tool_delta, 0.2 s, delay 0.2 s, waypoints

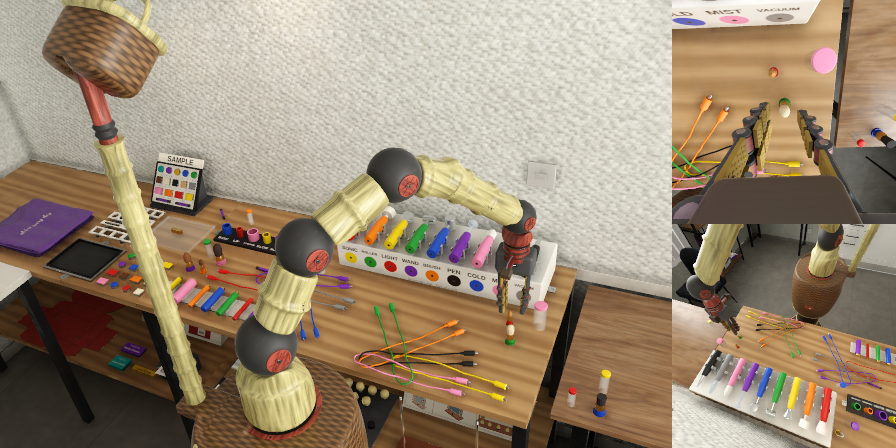R 332 1194 1293, 0 100 0, 89 0 -45, 37. Base. Camera 1319, -6 57 82, 99 11 0

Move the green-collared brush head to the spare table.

R488501568500500499500 B500499500
